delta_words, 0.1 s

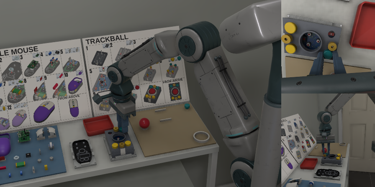R -79 982 1321, 0 100 0, -51 0 86, 20. Camera 1857, -1 54 84, 100 2 0

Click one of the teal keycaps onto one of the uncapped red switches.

R down 7 close 19
